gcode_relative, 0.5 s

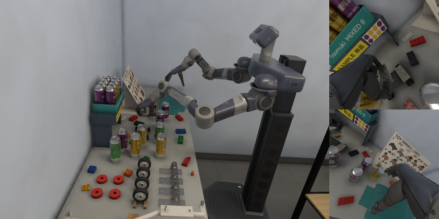R 519 -223 1066, 0 0 -100, 100 0 0, 96, tips 15 -12 123, 21 106 124, 4 106 125, -13 107 122, -28 104 102. L 680 76 941, -1 0 -100, -100 7 0, 20, tips 17 -23 107, 17 -70 108, 6 -45 63, -10 -43 56, -22 -42 51. Base. Camera 498 1310 1568, 5 -91 -42, -99 -8 6

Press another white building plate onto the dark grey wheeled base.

T1 G91 G1 X-0.3 Y0.4 Z0.2
T2 G91 G1 X4.9 Y-2.0 Z-54.6 A-0.4 B-0.1 C4.4 S4.8
